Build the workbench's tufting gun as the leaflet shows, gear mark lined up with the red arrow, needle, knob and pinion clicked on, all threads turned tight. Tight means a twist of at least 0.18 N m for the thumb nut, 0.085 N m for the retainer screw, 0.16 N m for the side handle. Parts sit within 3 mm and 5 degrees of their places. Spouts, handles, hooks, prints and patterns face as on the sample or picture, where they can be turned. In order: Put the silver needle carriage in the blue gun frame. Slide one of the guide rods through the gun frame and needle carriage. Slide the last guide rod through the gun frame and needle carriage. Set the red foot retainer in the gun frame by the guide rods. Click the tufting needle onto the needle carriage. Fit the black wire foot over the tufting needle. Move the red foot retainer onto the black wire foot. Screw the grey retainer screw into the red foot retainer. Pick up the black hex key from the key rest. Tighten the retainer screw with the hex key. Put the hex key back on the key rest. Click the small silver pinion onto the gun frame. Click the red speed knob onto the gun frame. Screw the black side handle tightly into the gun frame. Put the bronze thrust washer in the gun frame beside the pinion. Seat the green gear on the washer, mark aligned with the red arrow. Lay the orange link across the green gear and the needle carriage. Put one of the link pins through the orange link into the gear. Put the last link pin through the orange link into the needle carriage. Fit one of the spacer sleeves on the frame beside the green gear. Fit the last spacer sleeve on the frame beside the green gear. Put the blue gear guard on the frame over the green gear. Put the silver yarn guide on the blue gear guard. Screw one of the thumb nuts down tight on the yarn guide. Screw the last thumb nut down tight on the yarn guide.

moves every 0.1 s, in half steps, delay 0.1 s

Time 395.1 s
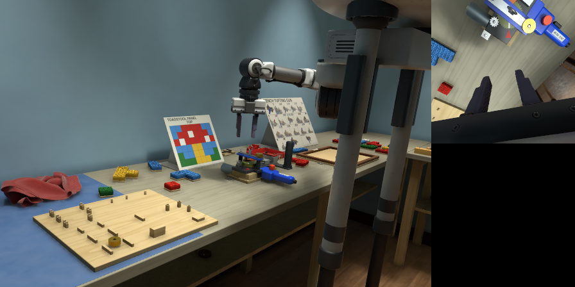C512 R529558552500600500599500511040e613508585

R436514427500458500500e386506516
R438514425500458502500
R439514423498460502500
R441512424498460500500
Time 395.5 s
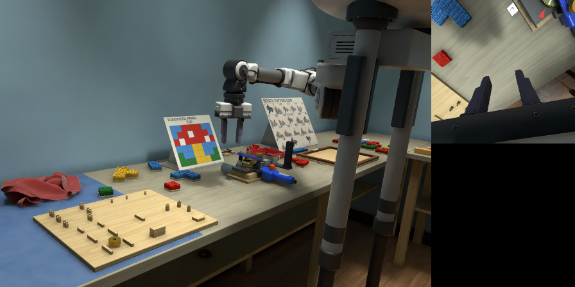C512 R516561536500600500592500539040e589508589

R441514422500460500500
R443514422500458502500
R446514421500458502500
R446512421500460500500e396512469
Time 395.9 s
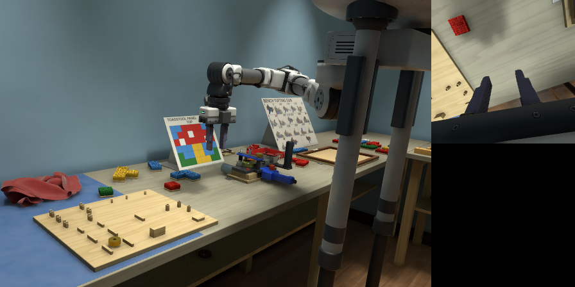C512 R504564520500600500577500564040e566508586

R446512421500460500500
R448514419500458500500
R450514418500458502500
R450514418500460502500
